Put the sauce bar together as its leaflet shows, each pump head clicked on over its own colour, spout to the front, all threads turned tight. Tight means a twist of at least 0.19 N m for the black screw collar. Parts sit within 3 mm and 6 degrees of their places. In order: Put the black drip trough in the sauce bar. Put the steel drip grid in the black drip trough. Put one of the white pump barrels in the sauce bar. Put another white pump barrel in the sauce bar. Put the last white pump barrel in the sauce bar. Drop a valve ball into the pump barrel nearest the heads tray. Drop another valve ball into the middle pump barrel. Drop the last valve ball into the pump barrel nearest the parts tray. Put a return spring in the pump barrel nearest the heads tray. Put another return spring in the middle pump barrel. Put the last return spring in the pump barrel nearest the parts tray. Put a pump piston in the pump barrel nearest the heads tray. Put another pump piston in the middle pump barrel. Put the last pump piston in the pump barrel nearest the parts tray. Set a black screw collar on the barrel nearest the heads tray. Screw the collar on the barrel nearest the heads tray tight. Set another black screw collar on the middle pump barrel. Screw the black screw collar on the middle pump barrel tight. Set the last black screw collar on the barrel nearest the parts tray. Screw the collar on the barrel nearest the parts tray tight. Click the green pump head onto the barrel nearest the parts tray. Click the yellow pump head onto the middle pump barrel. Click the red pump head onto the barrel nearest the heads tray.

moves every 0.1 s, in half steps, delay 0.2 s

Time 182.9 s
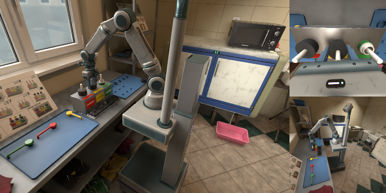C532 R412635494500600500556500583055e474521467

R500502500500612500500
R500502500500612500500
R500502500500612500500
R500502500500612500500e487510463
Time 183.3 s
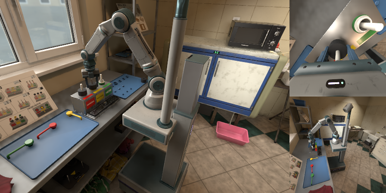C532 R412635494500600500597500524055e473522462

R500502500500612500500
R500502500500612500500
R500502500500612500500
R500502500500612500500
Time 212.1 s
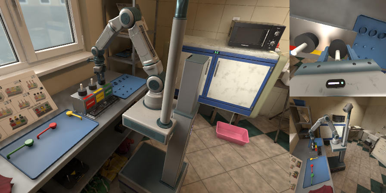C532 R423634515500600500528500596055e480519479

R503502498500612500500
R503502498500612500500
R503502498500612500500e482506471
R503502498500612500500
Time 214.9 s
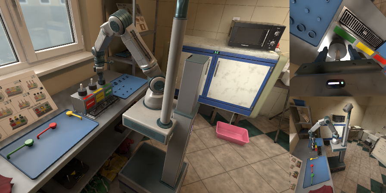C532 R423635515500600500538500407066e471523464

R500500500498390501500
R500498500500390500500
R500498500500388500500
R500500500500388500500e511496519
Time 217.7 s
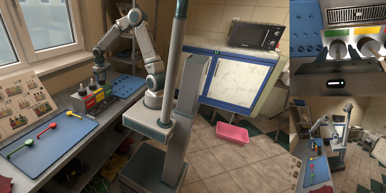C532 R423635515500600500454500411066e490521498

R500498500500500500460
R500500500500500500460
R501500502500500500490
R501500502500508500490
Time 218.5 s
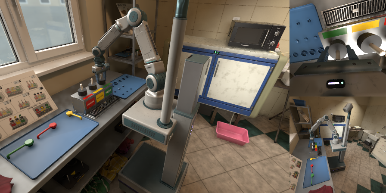C532 R423635515500600500428500431055e489521496

R503500501500614500500
R503502501500614500500
R503502501499612498500
R503502501499612498500
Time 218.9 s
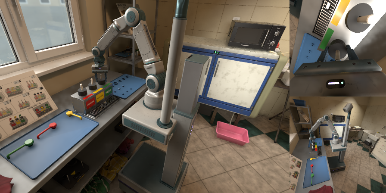C532 R423635515500600500400500497055e487520491

R503502501499612498500
R503502501499614498500
R504502499499614498500
R504502499499612498500
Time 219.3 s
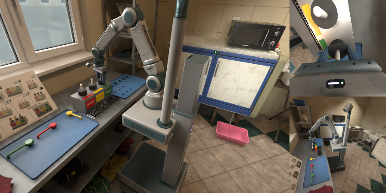C532 R423635515500600500431500572055e484520486

R504502499499612498500
R504502499497612499500
R504502499498612501500e485502474
R504502499498614501500
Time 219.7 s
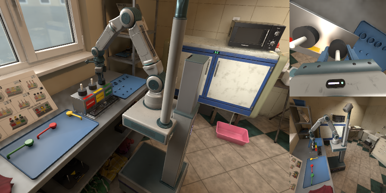C532 R423635515500600500518500598055e480520481

R504502499497614499500
R503502498498612501500
R503502498498612501500
R503502498498612501500
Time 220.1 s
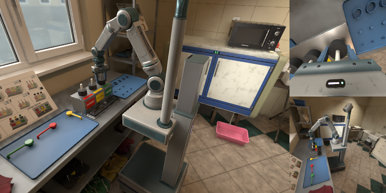C532 R423635515500600500585500552055e477520475

R503502498498612501500
R503502498498612501500
R503502498500612500500
R503502498500612500500
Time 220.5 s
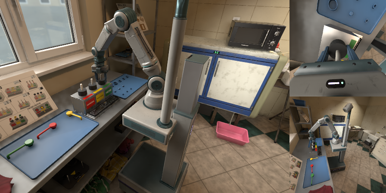C532 R423635515500600500598500482055e475521471

R502502499500614500500
R502502499500614500500
R502502499500612500500
R502502499500610500500e476516461
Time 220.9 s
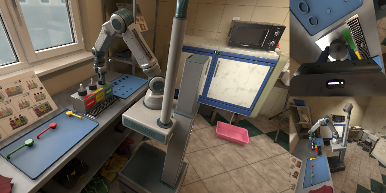C532 R423635515500600500552500415055e472522466

R502502499500612500500
R502502499500606500500
R502502499500580500500
R502502499500550500500
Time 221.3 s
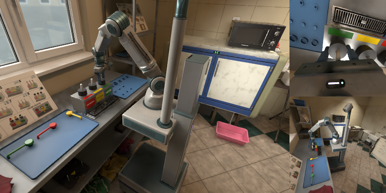C532 R423635515500600500472500404055e467526458

R502502499500526500500
R500502500
hold
hold
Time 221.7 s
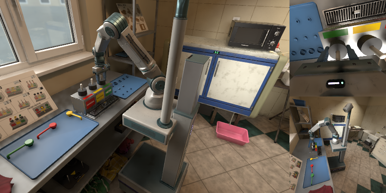C532 R423635515499600500446500416056e465527454

R500502500500506500511
hold
hold
hold
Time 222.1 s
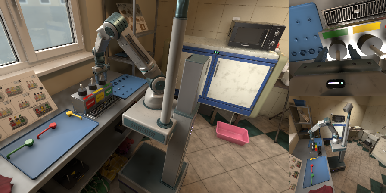C532 R423636515500600500444500417066e464528454

R500486500
R500462500
R498434497
R493412490500496500500
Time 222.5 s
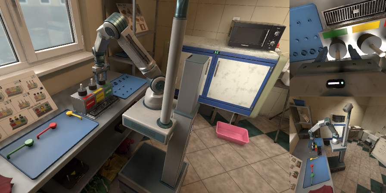C532 R423634515500600500443500418066e465527454

R486408476500490500492
R477418460500484500500
R467442440501478502500
R456468421501470502500
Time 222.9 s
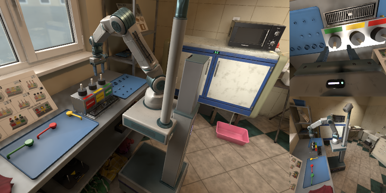C532 R420614510499600500449500414058e476520450

R451486410501464502500
R447496408501462502500
R447500408501464504500
R448500407501464504500
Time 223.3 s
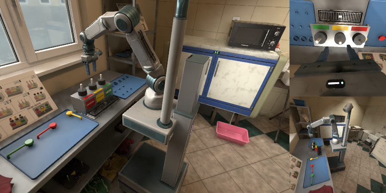C532 R411609494498600501468500405058e479519446

R447502405499464503500
R447508405499464503500
R447516408499464503500
R450522408498464504500
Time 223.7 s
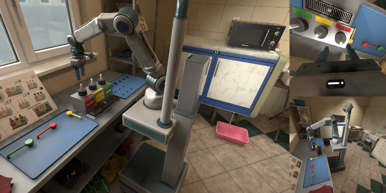C532 R398610472495600501499500400058e478521439

R451532410498466504500
R451540415498468504500
R452546416498470504500
R454552418498470504500
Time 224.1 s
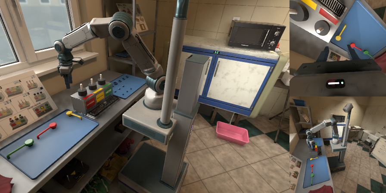C532 R389615455493600499521500402058e474525435

R456554418498468504500
R456554418498468504500
R455552420498468504500
R455552420498468504500
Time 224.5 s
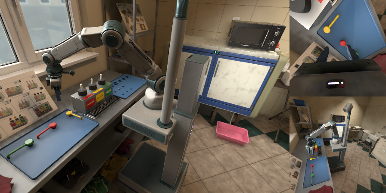C532 R377628434491600495546500411058e463536428

R455552420498470504500
R456554418497470502500
R456554418497468502500
R455554420497468502500
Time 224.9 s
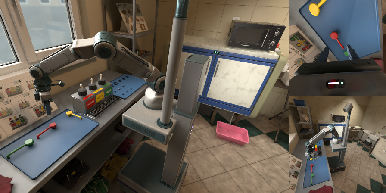C532 R367639417491599492566500425058e454548424

R455552420498470504500
R456552421498470504500
R461544429497472502500
R471534447497480502500
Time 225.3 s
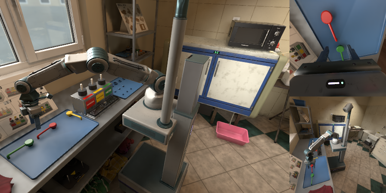C532 R359649401492599489580500440058e447561421

R482520471498488501500
R494506487
hold
hold
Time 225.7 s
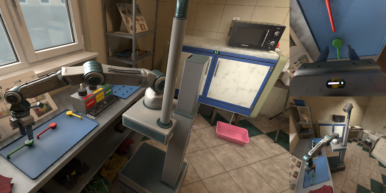C532 R353656391493599487587500451058e441577420

hold
R500516500498502501500
R499534498498506501500
R499540498
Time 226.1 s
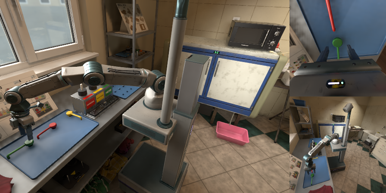C532 R353656391493599487587500451058e441577420

R499536498
R500532500500502500500
R501528502
R500516500
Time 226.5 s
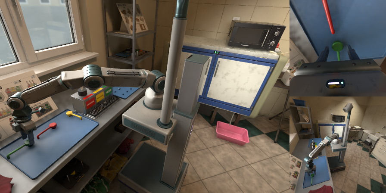C532 R353664391492599487586500449058e440581420

hold
hold
R500500500500500500460
R500500500500500500460
R501500502500500500460
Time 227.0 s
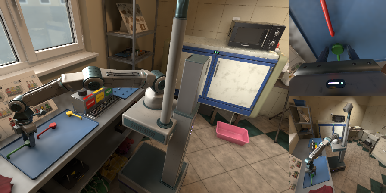C532 R353667391492599487586500448058e439583419

R501498502500500500490
R500498500500500500490
R500500500500500500490
hold
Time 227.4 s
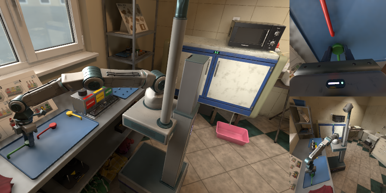C532 R353667391492599487586500448039e439583419

hold
hold
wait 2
R502476503
R504452509500498500500
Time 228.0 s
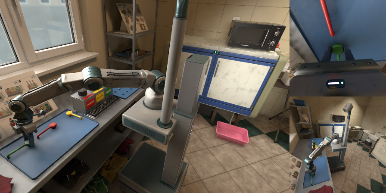C532 R353667391492599487586500448039e439583419

R518438529501488502500e518434502
R529438553500480500500e526414514
R539438568500474500500e527406525
R544444579500470500500
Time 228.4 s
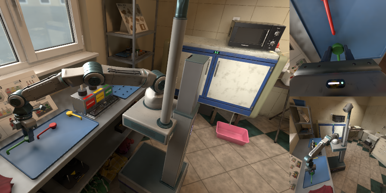C532 R355659394492599487587500452039e441575420

R546446582502468499500
R546446582502470499500
R546446582501470497500
R546446582499468498500
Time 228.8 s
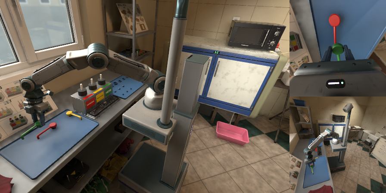C532 R365645412495599485596501474039e449551429

R545446583500468500500
R545446583502470499500
R545446583502470499500
R546448582501470497500
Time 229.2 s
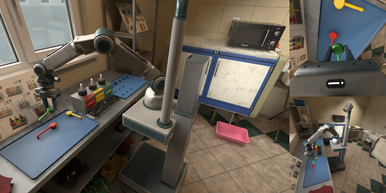C532 R374635427498599484600501494039e455540437

R546448582499470498500
R546448582500468500500
R546448585500468500500
R547452587502470499500
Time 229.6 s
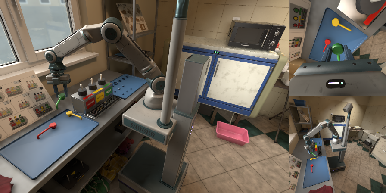C532 R385623447502599484598501519039e465528450

R548460588502470499500
R549468590502468499500
R550476592501466497500
R552484593499466498500e524486527
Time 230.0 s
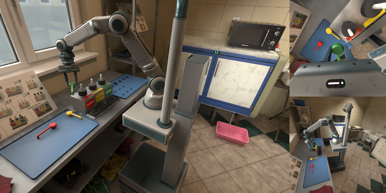C532 R396613466506599486591501542039e473522458

R553490595500464500500
R553494595500464500500
R553498595502464499500
R551500596502466499500
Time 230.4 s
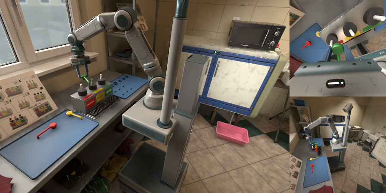C532 R406610483509599487579501562039e477519463

R552506593502466499500
R548512588500468500500
R539514571500474500500
R527512550502482499500
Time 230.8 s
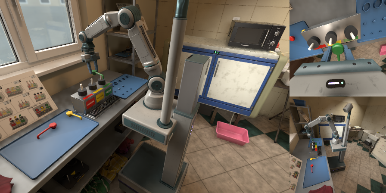C532 R419611506513599491558500582039e481518472

R514506524502490499500
hold
hold
hold
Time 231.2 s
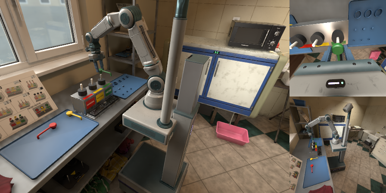C532 R423613515514599493548500588039e481518474

R498510501
R497522502501498502500
R497526502
R498522501
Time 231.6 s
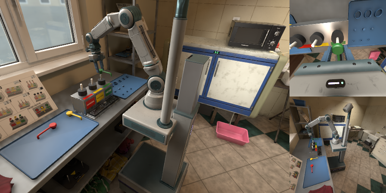C532 R423614515514599493548500588039e481518474

R500520500
R500524500
R500524500
R502528499
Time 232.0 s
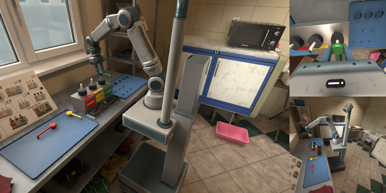C532 R423618515513599494547499588039e479519475

R499522498
hold
R499508498498500497500
R499496498497500495500
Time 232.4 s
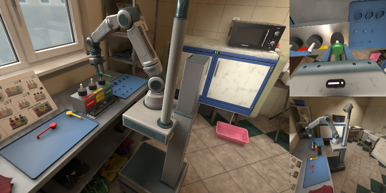C532 R423620515513599494547499588039e478520475

hold
R500500500
R500502500
hold
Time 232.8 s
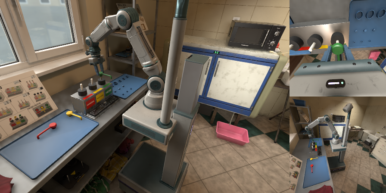C532 R423619515515598492547500588039e478520475

hold
R500502500500500500515
hold
hold
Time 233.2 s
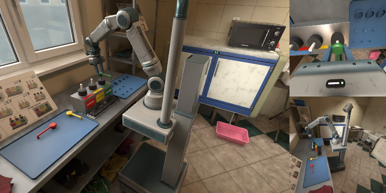C532 R423619515515598492547500588039e477520475

hold
R500494500
R499474498
R497454495500498500500
R486450476500492500500
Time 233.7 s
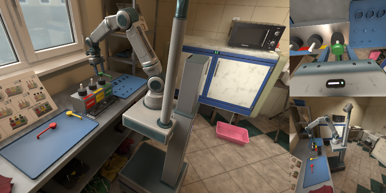C532 R423619515515598492547500588054e477520475

R470458455500484500504
R453472435500476500500
R445488419500472500500
R441504414500470500500
